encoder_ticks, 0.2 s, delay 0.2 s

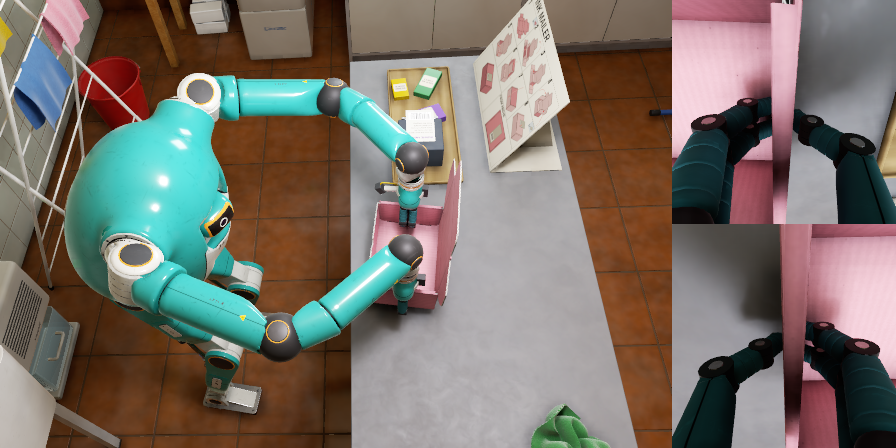R joints 97 41 -63 70 83 -93 -44, 597 -112 56, -1 2 -100, -5 100 2, 3, tips 0 -6 144, 12 15 146, -12 14 146. L joints 92 40 -53 74 75 -100 -41, 588 123 58, -1 0 -100, 1 100 0, 4, tips 0 10 143, 12 -11 145, -12 -11 145. Torso joints 424. Base. Camera 641 -754 1386, -15 53 -84, 98 16 -7
3152,2513,1333,2848,2988,987,1552,3,0,-6,144,12,15,146,-12,14,146,3092,2504,1440,2888,2904,910,1582,4,0,10,143,12,-11,145,-12,-11,145,424,0,0,2048

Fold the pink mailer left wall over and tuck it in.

3152,2512,1333,2848,2987,987,1552,0,0,12,133,12,-1,140,-12,-3,138,3093,2504,1440,2887,2904,910,1583,0,0,-7,135,12,2,139,-12,2,140,424,13,63,2013
